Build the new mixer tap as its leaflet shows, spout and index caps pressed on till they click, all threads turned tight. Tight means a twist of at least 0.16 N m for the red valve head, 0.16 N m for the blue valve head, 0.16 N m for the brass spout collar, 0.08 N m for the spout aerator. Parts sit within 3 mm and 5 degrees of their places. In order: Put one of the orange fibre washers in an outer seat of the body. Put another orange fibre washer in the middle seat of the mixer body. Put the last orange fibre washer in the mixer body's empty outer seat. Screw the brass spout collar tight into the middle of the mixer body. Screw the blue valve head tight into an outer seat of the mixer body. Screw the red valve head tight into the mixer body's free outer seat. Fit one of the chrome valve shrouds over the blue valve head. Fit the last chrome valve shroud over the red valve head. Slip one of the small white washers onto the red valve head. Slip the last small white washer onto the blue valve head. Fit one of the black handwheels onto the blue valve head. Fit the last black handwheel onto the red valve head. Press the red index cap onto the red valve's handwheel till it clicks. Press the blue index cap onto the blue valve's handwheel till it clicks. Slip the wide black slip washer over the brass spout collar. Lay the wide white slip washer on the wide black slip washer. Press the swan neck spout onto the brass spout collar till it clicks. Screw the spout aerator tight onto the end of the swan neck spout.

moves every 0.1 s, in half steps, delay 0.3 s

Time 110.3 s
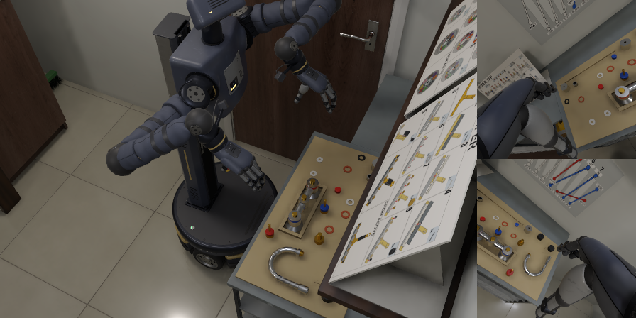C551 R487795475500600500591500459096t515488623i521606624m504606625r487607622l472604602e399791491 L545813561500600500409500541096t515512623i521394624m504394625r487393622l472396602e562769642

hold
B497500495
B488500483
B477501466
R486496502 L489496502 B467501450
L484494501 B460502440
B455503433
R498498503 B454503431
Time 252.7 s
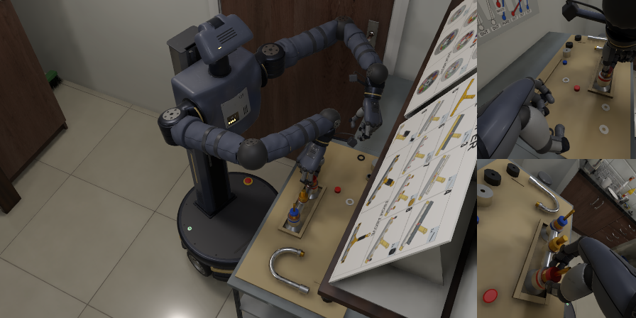C551 R543863522500600500435500424023t516526625i524564625m506564625r490543556l478542551e494801499 L583852561452587486473500596025t516481606i516425608m506457574r490460566l479461559e582819668

Rt499496499r500498503l500498504
Rt499498499i500504500m500504500r500498507l500499503
R500500500500498500500t499500500r500500505l501498505
R500500500500468500500m501501501r500499503l500500503
R500500500500426500500r500500502l500500503
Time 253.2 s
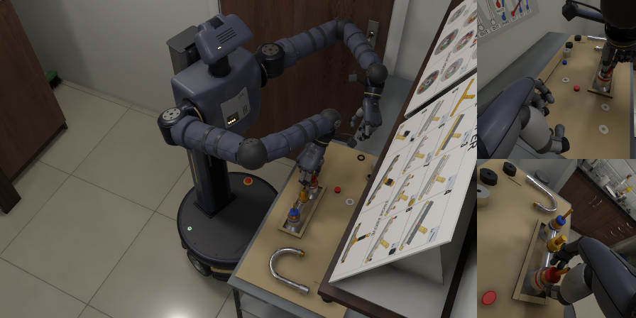C551 R543863521500600500436500423035t516521624i524571625m506570624r490542558l478541553e494801499 L583852561452587486473500596025t516481606i516425608m506457574r490460566l479461559e582819668

R500500500500400497500r500500502l500500502e463454475
R499500499501394499500r500500502e452440473
R499498499500394500500r500500502l501500501
R500498500500394500500l501500501
R500500500500392500500r500499501
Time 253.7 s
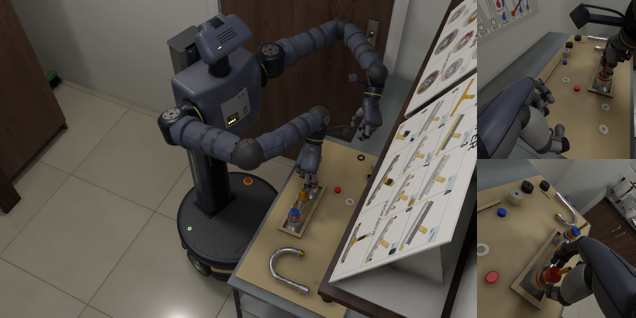C551 R543863521501600500487500401036t515521624i524572625m507572625r490541563l478540558e487792495 L583852561452587486473500596025t516481606i516425608m506457574r490460566l479461559e582819668

R500500500500392500500r500499501
R499500501500394500500l500499501
R499500501501394499500e416522447
R500500500501402499500
R501500499501412499500
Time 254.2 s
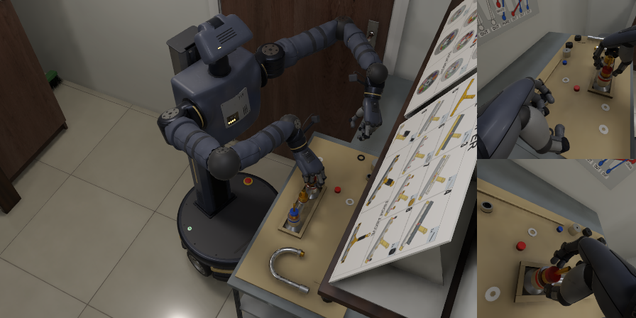C551 R543863522499600500577500436036t515521624i524572625m507572625r490540565l479540559e467793479 L583852561452587486473500596025t516481606i516425608m506457574r490460566l479461559e582819668

R501500499501420499500
R501500499503424500500
R501498499500428500500
R501498499500428500500e499552489
R500500500500422500500e512588489
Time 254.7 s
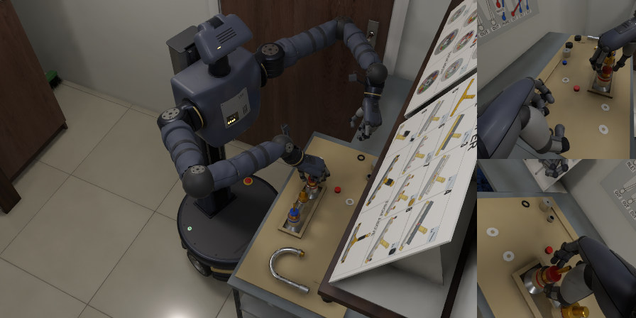C551 R543863522500600500599500517036t515521624i524572625m507572625r490540566l479539560e454799472 L583852561452587486473500596025t516481606i516425608m506457574r490460566l479461559e582819668

R500502500500416500500e530616497
R500502500500408500500t500505500i500496500m500495500e546596511
R499502499500400500500
R499500501499394499500m500495500
R500498503499392499500t500504500i500496500m500494500
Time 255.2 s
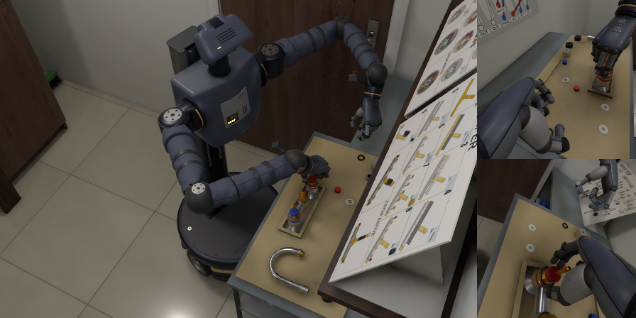C551 R543862522499600500562500578036t515521624i524572625m507572625r490540566l479539560e459821471 L583851561452587486473500596025t516481606i516425608m506457574r490460566l479461559e582819668

R500500500500414500500t500504500
R500500500500456500500t500499500i500496501m500497500e534490522
Ri500496500m500500499
Ri500495500
R499502499497526500500t499503499i500499499m500498499
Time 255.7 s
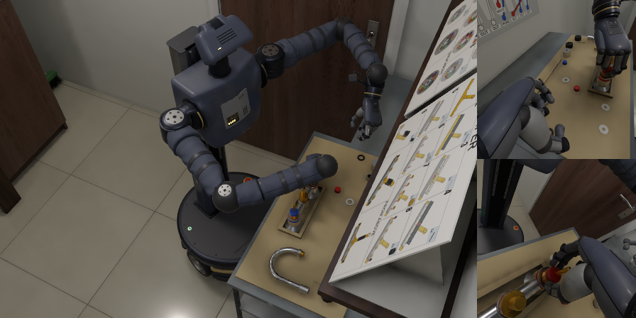C551 R543863522500600501481499598025t516526625i524566625m507565626r490540566l479539560e476824480 L583852561452587486473500596025t516481606i516425608m506457574r490460566l479461559e582819668

R501500499499568501500t500510498i499496499m499494499r500500499l500500499
R500500497500598500500t501515497i499494498m499492498r500500497l501500497
R500500497501608499500t503518496i498491498m499491497e417488458
R500500497501604499500i498491497m500490496r500500497l501501497
R500500500500596500500i498490497r500500497l501501497e442448478
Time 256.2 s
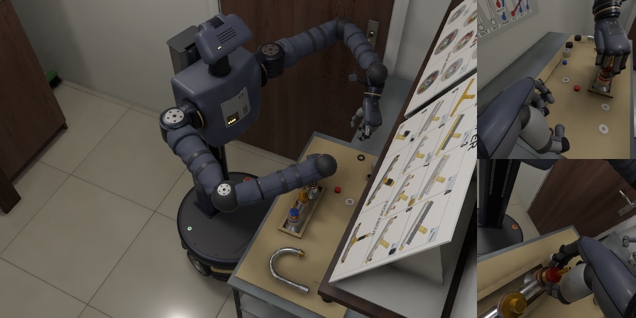C551 R543863522499600500512500599023t514526624i524564625m506564626r490540565l479539559e467824475 L583852561452587486473500596025t516481606i516425608m506457574r490460566l479461559e582819668

R500500500500590500500
R499500499501584499500r500500497l500500498
R499500499501580499500r500500497l500500498e489478498
R499500499500582500500e510494504
R499500499499586501500r500501498l500501498
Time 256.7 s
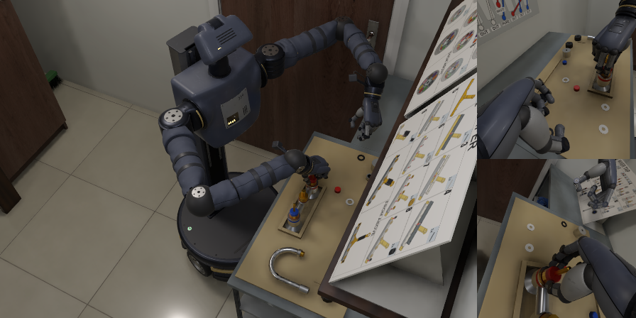C551 R543863522500600500586500552022t515527624i524563625m506564625r490540561l479540555e453813469 L583852561452587486473500596025t516481606i516425608m506457574r490460566l479461559e582820668

R499500499499590501500
R499500499499598501500
R499500499499604501500r499501499l500501499
R499500499497608500500e589486547
R499500499499608501500e588484554
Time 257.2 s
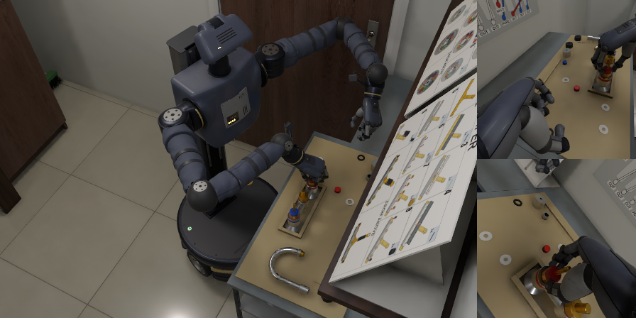C551 R543863522500600501594501465022t515527624i524563625m507564625r491541558l479541552e462810472 L583852561452587486473500596025t516481606i516425608m506457574r490460566l479461559e582819668

R497500500499608501500r500501499e582458564
R497500500499608501500t502514496i499492497m499492497e573424578
R499500499499608501500t501512497i499493498m499493497r500501499e562426578
R499500499500610500500t501514496i499492498r500501499
R499500499500608500500t502517496m500492497e546534538
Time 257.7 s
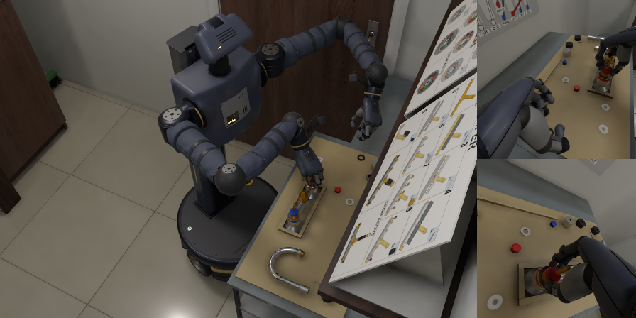C551 R543863521500600501531501405022t516527624i524563625m507563625r490542556l478541551e483800488 L583852561452587487473500596025t516481606i516425608m506457574r490460566l479461559e582819668

R499500499501602501500t502514496i499493498m500493497e536528532
R499500499500566500500t501505499i499497499m500497499
Rt500499500i500501500m500501500
R499500499500502500500t500498500i500503500m500502500
Rt500497500i500504500m500504500
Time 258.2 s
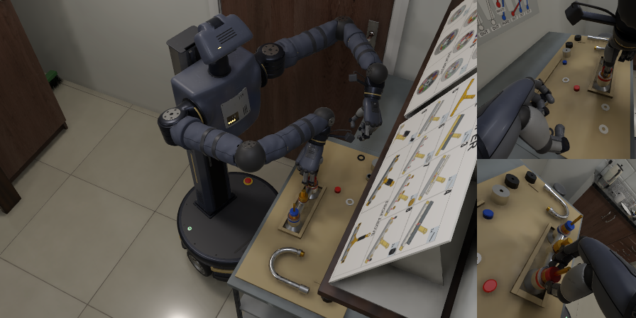C551 R543863521500600501439501421022t515526624i524563625m506563625r490543556l478541551e494801499 L583852561452587486473500596025t516481606i516425608m506457574r490460566l479461559e582819668

R500500500t501497500i500505500m500505500
Rt501495500i500507500m500507500r500498503l501498502
Rt500497500r500498506l500498505
Rt499500500r500499505l501498505
Rt500501500m500502500r500499503l500499503
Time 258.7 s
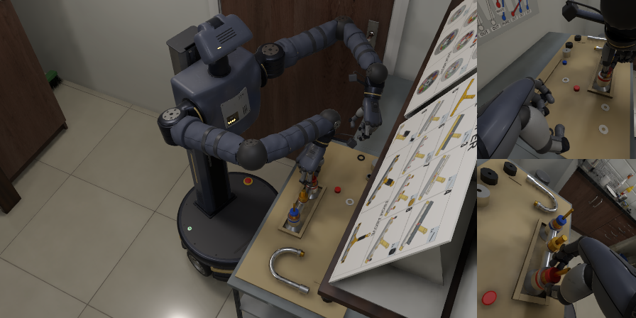C551 R543863521500600500436500423031t515522625i524568625m506568625r490543556l478541551e494801499 L583852561452587486473500596025t516481606i516425608m506457574r490460566l479461559e582819668

Rt500501500r500500502l500500502
R500500500500496500500r500500502l500500502
R500500500500464500500r500500502
R500500500500426500500r500500502l501500502
R499498499499404499500r500500502e465448480
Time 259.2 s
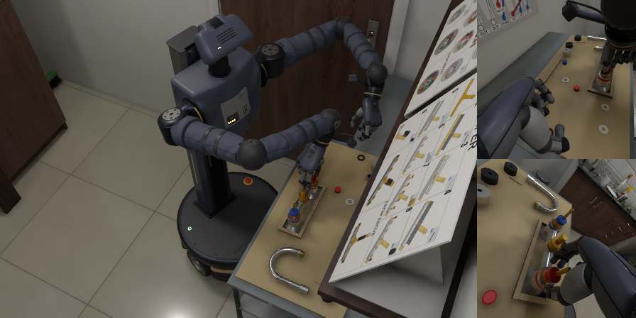C551 R543863521500600500436500423037t515520625i524572625m506573625r490540562l478539557e494801499 L583852561452587486473500596025t516481606i516425608m506457574r490460566l479461559e582819668

R499498499500398500500r500500502l500500502e453440475
R497498500500398500500l500500501
R500500500500398500500
R501500499500398500500r500500501
R500500500500396500500
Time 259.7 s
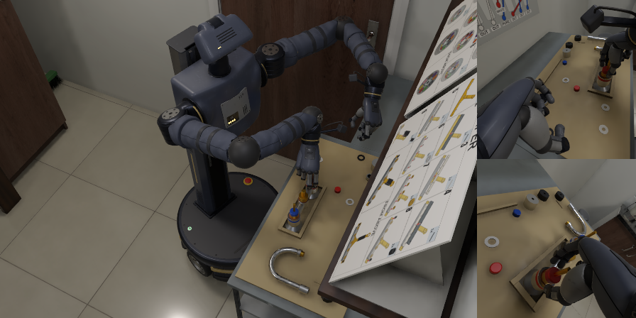C551 R543863521500600500507500400037t515520625i524572625m506573625r490541565l479539559e484791492 L583852561452587486473500596025t516481606i516425608m506457574r490460566l479461559e582819668

R499500501501396499500e417512443
R499500501501398499500t500503500i499497500m500497500
R500500500501404499500t500506500i499495500m500495500
R501500499500410500500m500495500e439510470
R501500499500418500500t500505500i500495500m500495500
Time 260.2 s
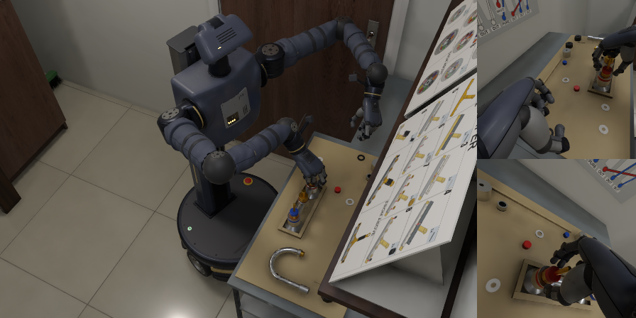C551 R543863522500600500586500449037t515520625i524572625m506573625r490541566l479539560e464793477 L583852561452587486473500596025t516481606i516425608m506457574r490460566l479461559e582819668

R501498499503426500500t500505500i500495500m500495500e471510488
R501500499503430500500t500505500i500495500m500495500
R501500499501444499500t500504499i500498499m500498499
R500500500501470499500t500516495i499493498m500493497r500500498l500500498
R500500500500490500500t502528489i498488495m500489494r500500497l501500497
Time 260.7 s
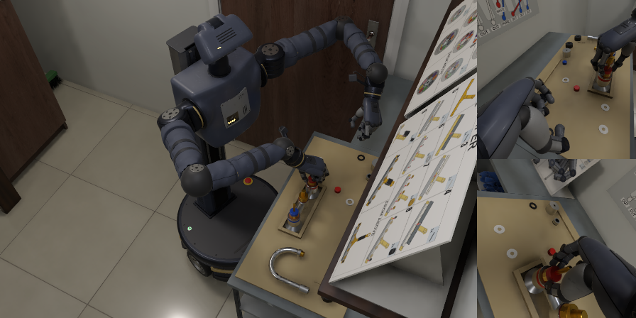C551 R543863522500600500597500526024t516527625i524566626m506566626r490541566l479539560e453797472 L583852561452587486473500596025t516481606i516425608m506457574r490460566l479461559e582819668

Rt502531488i498486495m500486494
R501498501500514500500i498484495m500485494r500500497l501501497
R501498499500542500500i498485495r500500497
R500500500500562500500t502530488l500500498e510480509
R500500500499574501500r500500497l500500498e522504506
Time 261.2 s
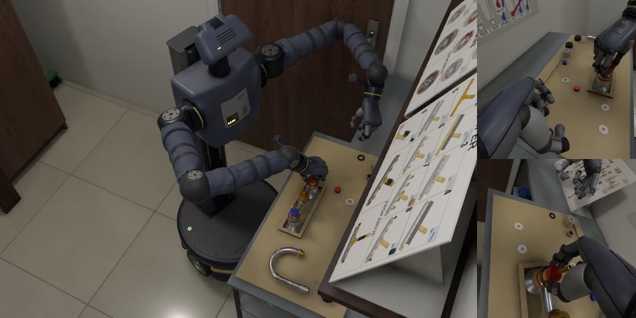C551 R543863522500600501590500543021t516529624i524564625m506565625r490540563l479539557e453800471 L583852561452587486473500596025t516481606i516425608m506457574r490460566l479461559e582819668

R500500500500584500500
R500500497500590500500r500500497l500501498
R500500497500590500500e562480533
R500500497500590500500
R500500497499590501500t504530488r499501498l500501498
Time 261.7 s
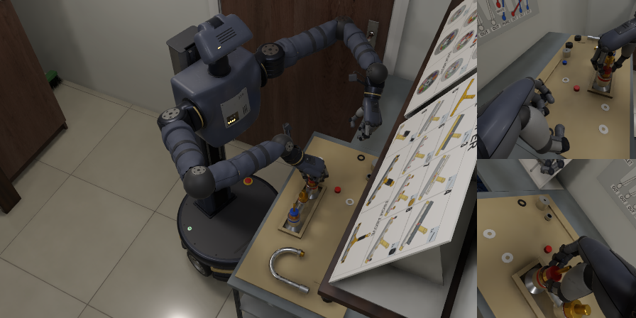C551 R543863522500600501598500480021t515529624i524564625m507565625r490540559l479540554e460797475 L583852561452587486473500596025t516481606i516425608m506457574r490460566l479461559e582819668

R498500496500592503500e573488551
R497498495501590501500t508530488i497487496m498484493
R495498493499560501500t511530488m498483492r500502499
R494500495499526501500t515530488i497489496m498482492l500501500
hold
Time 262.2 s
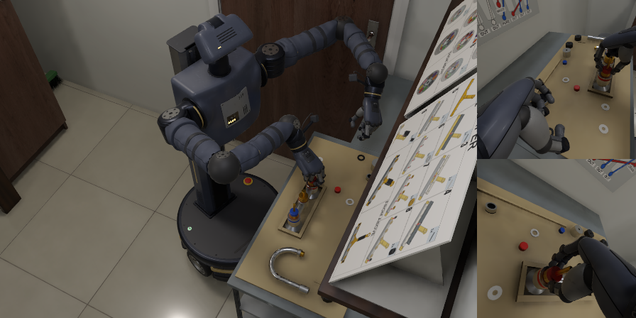C551 R544863522501600501551500414020t509529624i524562625m508566626r490541556l478541551e479794487 L583852561452587486473500596025t516481606i516425608m506457574r490460566l479461559e582819668

Rt517530488
R494498495t516527491i498490497m498485494
R494498495501490501500t507511498i499496499m499493498
R494498495501476501500t499500500i500501500m500501500
R496498496500478500500t499498500i499502500m500502500
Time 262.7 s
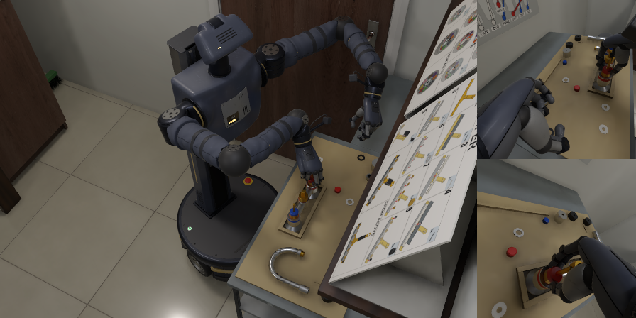C551 R544863522501600500535500406019t507530623i524562625m508566625r490543556l478542551e481794488 L583852561452587486473500596025t516481606i516425608m506457574r490460566l479461559e582819668

Rt498498499i499502500m500504500
Rt499497499i500503500m500505500
Rt502491500i500510500m500509500r500499504l500499501
Rt505492501m499506500l501497503
Rt506495501i499507500r500498507l501498506
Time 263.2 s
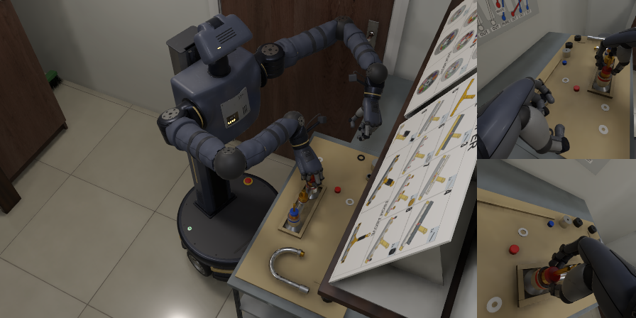C551 R543863521501600500546499411026t507526624i524565625m508569625r490543556l478542551e478794486 L583852561452587486473500596025t516481606i516425608m506457574r490460566l479461559e582819668

Rt505499500m499500500l501499504
R500500500502498501500t503501500i499500500m499499500r500500503l500500502
Ri500499500r500500502l500500502
R500500500500498500500t501501500m500499500r500500502
hold
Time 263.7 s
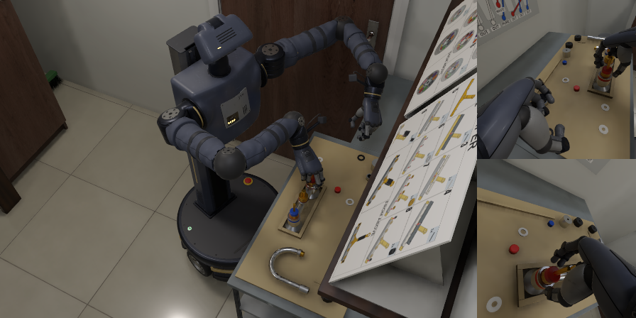C551 R543863521500600500546500411041t513519624i524575625m507575626r490541563l479540556e478794486 L583852561452587486473500596025t516481606i516425608m506457574r490460566l479461559e582819668

R499484499t501493500i500507500m500507500r500500502l500500502
R499458499500498500500e487472502
R505432486500496500500
R516412464500492500500l501499501
R531428434500486500500i500501500
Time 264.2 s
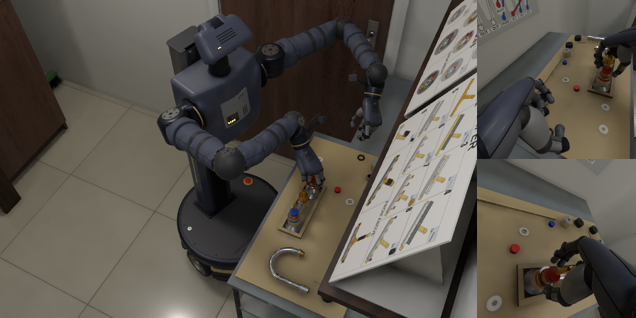C551 R543860521500600500548500412045t515517624i524577625m506577626r490541565l478540559e477792486 L583852561452587486473500596025t516481606i516425608m506457574r490460566l479461559e582819668

R545468407500480500500r500499500
R551510391500476500500e468528469
R551538388500476500500e477538472
R550554395499476499500e486550474
R549564399500476497500e494556479
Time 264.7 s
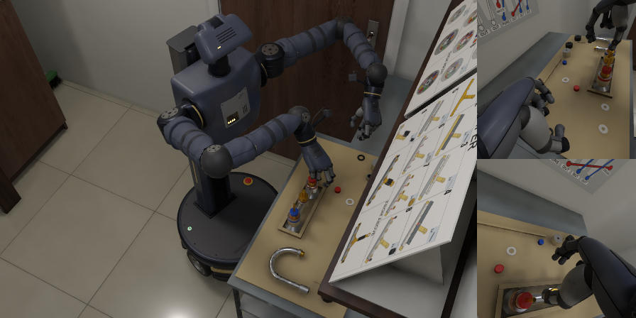C551 R551845505500600500558501419054t515512624i524581625m506581626r490540566l479539560e467790481 L583852561452587486473500596025t516481606i516425608m506457574r490460566l479461559e582819668

R546570402500478497500
R544572408499480499500
R538568421499482499500
R530556439499486499500
R519538461499492499500
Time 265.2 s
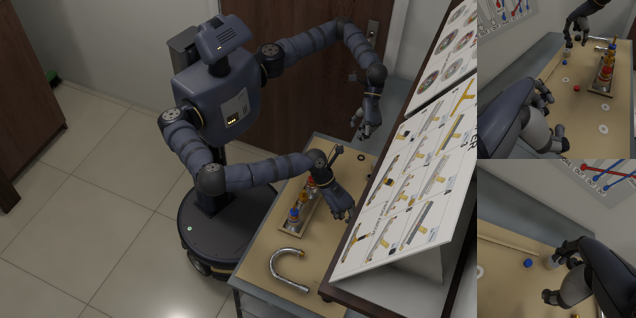C551 R565863475499600501576501435054t515512624i524581625m506581626r490540566l479539560e467805476 L583852561452587486473500596025t516481606i516425608m506457574r490460566l479461559e582819668

R509518484
hold
hold
hold
R500516503501498499500e503502500
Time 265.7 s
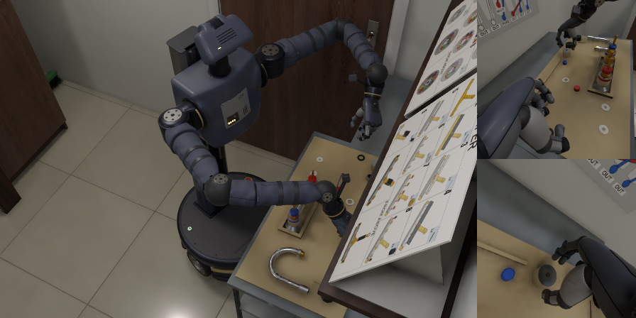C551 R570871465500600500580500440054t515512624i524581625m506581626r490540566l479539560e470812476 L583852561452587486473500596025t516481606i516425608m506457574r490460566l479461559e582819668

R502530504501496499500
R502534504
R501528501
R500516500
hold
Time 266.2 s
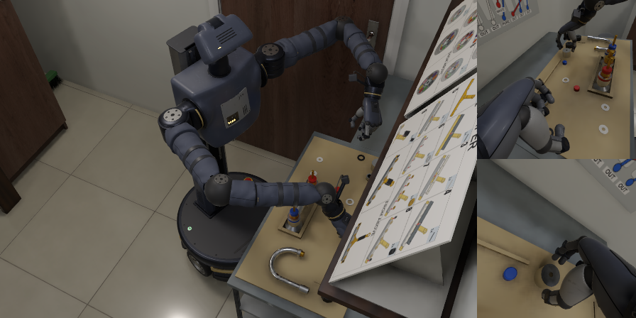C551 R570875466500600500581500442054t515512624i524581625m506581626r490540566l479539560e470814476 L583852561452587486473500596025t516481606i516425608m506457574r490460566l479461559e582819668

hold
Rt500505500i500496500m500496500
Ri500495500m500495500
Rt500505500i500495500m500495500
Rt500504500i500495500m500495500
Rt500504500i500495500m500495500
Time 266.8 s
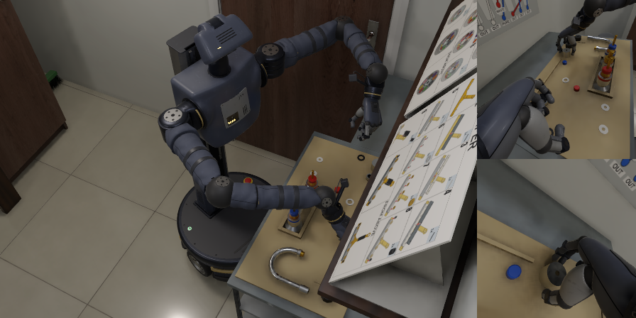C551 R570878466500600500581500442050t515514624i524579625m506580626r490540566l479539560e470815476 L583852561452587486473500596025t516481606i516425608m506457574r490460566l479461559e582819668

Rt500504500i500495500m500495500
Rt500504500i500495500m500495500
Rt500499500i500495500m500499500
Rt500506499i499498500m500497499r500500499l500501499
Rt501514498i499496499m500494498r500500497l500500498
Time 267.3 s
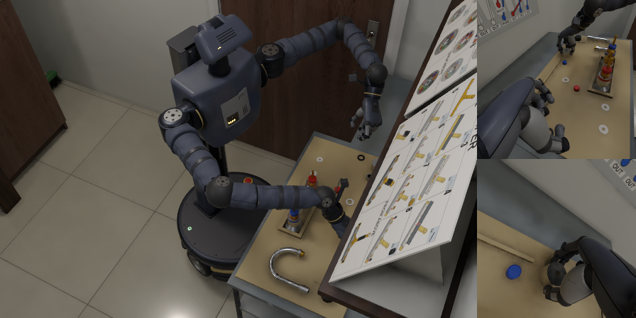C551 R570878466500600500581500442038t515519624i524572625m506573626r490540566l479539560e470815476 L583852561452587486473500596025t516481606i516425608m506457574r490460566l479461559e582819668

Rt501521495i499493498m500492497l501500497
Rt501519496m500492497r500500497l501500497
Rt501519496i499490498m500489497r500500497
Rr500500497l500500497
Rr500500497
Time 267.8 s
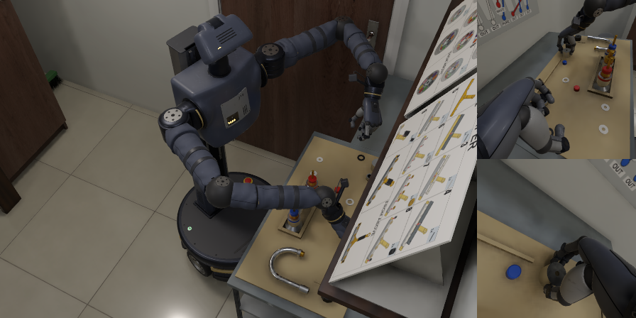C551 R570878466500600500581500442035t515521624i524571625m506572625r490540564l479539557e470815476 L583852561452587486473500596025t516481606i516425608m506457574r490460566l479461559e582819668

Rr500500497l500500498
Rm500490497r500501497l500501498
hold
R501500499
Rt501520495r499501499l500501498
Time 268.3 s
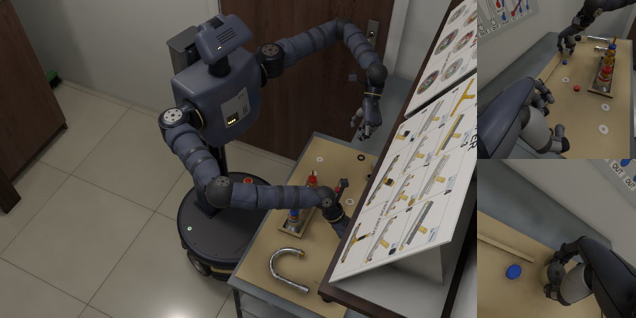C551 R570878466500600500581500442035t515521624i524570625m506571626r490540559l479539554e470815476 L583852561452587486473500596025t516481606i516425608m506457574r490460566l479461559e582819668

hold
hold
R492476503r500501499l500501499
R481450510
R457430521
R435424531r500502499e441446480
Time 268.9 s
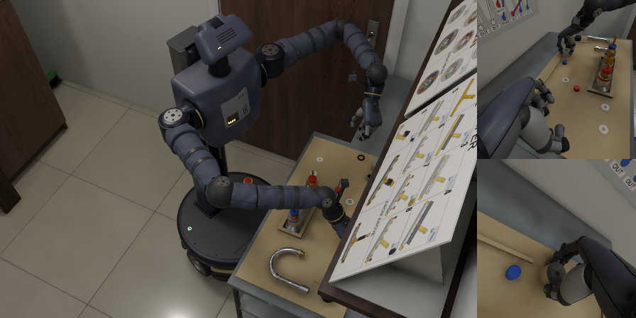C551 R570877466500600501581500442035t515521624i524570625m506571626r490541557l478541551e470814476 L583852561452587486473500596025t516481606i516425608m506457574r490460566l479461559e582819668

R424424537e434444481
R418430542e428450485
R415434542
R413436544
R409440545
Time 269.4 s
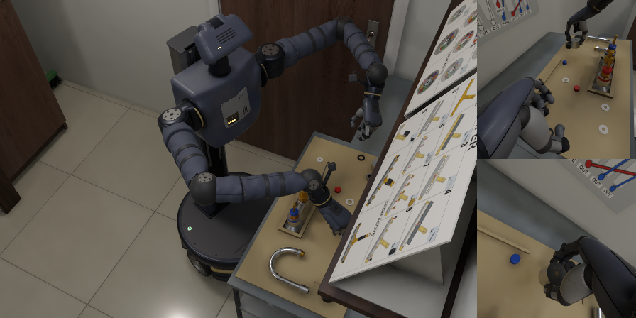C551 R556859473501600500581499441035t515521624i524570625m506571626r490543556l478542550e454801471 L583852561452587486473500596025t516481606i516425608m506457574r490460566l479461559e582819668

R409450545
R419480540e435484498
R437510532
R464536519
R489546506
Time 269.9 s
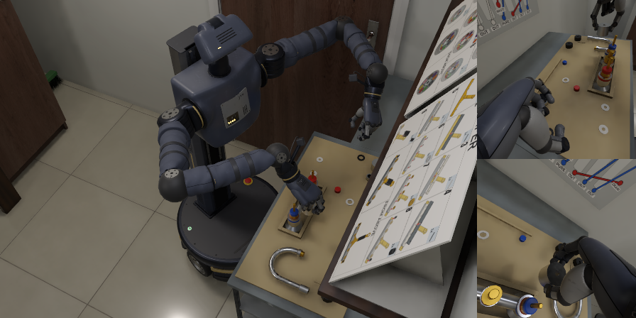C551 R532844485502600500581499441035t515521624i524570625m506571626r490543556l478542550e434795469 L583852561452587486473500596025t516481606i516425608m506457574r490460566l479461559e582819668

R500532500
hold
hold
R499498501
hold
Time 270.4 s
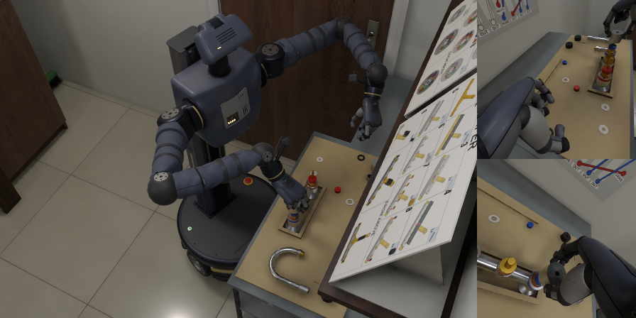C551 R526852488501600500581500441035t515521624i524570625m506571626r490543556l478542550e431798468 L583852561452587486473500596025t516481606i516425608m506457574r490460566l479461559e582819668

R501502501
R501504501
R501506501
R499506501
R499510501
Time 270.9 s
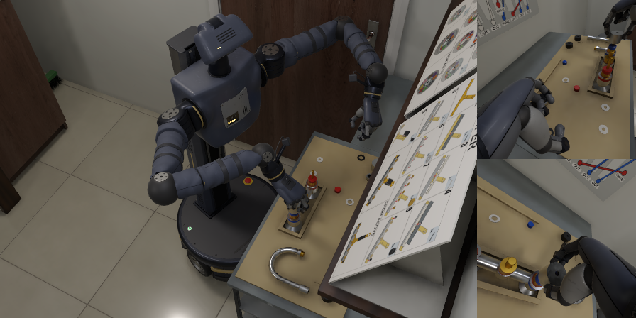C551 R526852489501600500581500441035t515521624i524570625m506571626r490543556l478542550e431798468 L583852561452587486473500596025t516481606i516425608m506457574r490460566l479461559e582819668

R500514500
R500510500
hold
hold
hold
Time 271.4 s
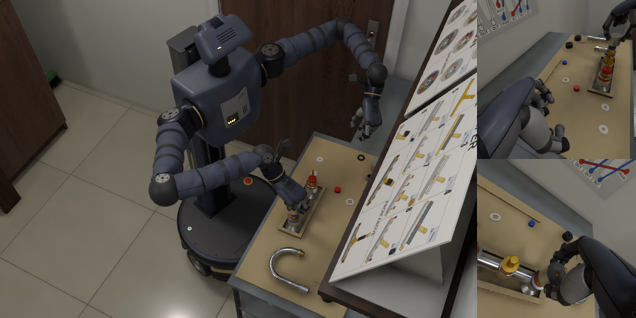C551 R526855489500600501581500442035t515521624i524570625m506571626r490543556l478542550e432799468 L583852561452587486473500596025t516481606i516425608m506457574r490460566l479461559e582819668

Lt501501504i500497506m500500504
Lt503509513i501487515m499496522
Lt502520517i503476517m498475543
Lt498528512i506475510m499451544
Lt498522505i506483502m500442529
Lt498513500i505493499m502462509
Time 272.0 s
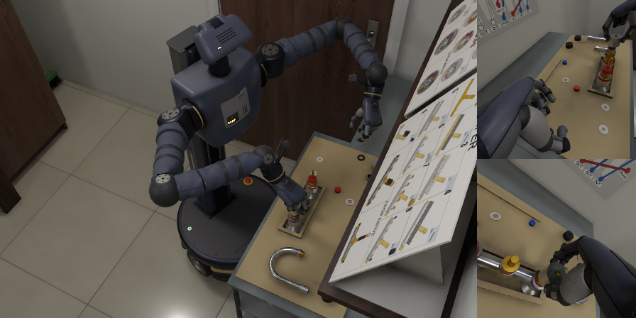C551 R526855489501600500581500442035t515521624i524570625m506571626r490543556l478542550e432799468 L583852561452587486473500596042t518489619i517411623m505453597r490460566l479461559e582819668

Lt499505499m502479501
hold
Lt499501500
R500504500 L500500500t500496501i500506501m500505500
R500518500 L505504497500500497500t500488502i500514501m500512500
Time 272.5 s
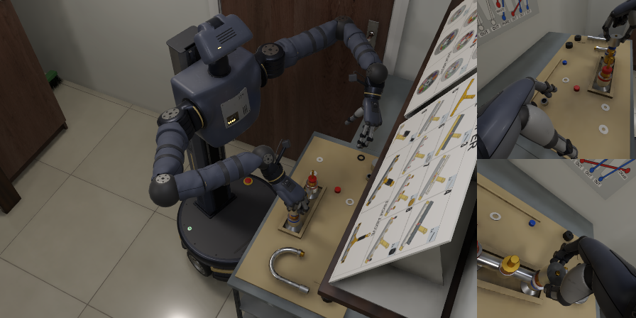C551 R526855489501600500581500441035t515521624i524570625m506571626r490543556l478542550e432799468 L583852561452587486473500596096t515512623i524394624m506395626r490460566l479461559e582819668

R500534500t501515497i499493498m500492498 L509510492501500493500t500486502i500514501
R500534500t500505499i500498499m500497499 L513514488504500490500t500487501i500511500m500511500
R500526500t500499500i500501500m500501500 L518518486505500486500i500511500m500511500
R500512500t500498500i500502500m500502500 L522520484505502483500i500509500m500511500
R499504501500498500500t500497500i500503500m500503500 L524524481506502481500t500498498i500504500m500505500
